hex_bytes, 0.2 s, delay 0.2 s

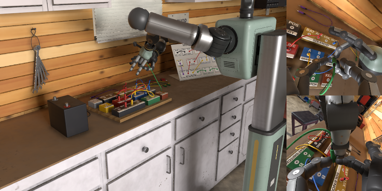R -16 435 1757, -52 41 -75, -81 -52 28, 6, tips 0 -13 129, 23 77 146, 0 11 130, -23 77 145. L -14 402 1740, -27 75 60, 52 -42 75, 25, tips 0 22 145, 23 -102 129, 0 -20 147, -23 -103 129. Base. Camera 658, -1 33 94, 100 2 0

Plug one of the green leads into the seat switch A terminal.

800800800800800800FFF8008008008008008008008008008008008007DF801812800800800ED58007DF7F38008148148008427E780081A814800800800
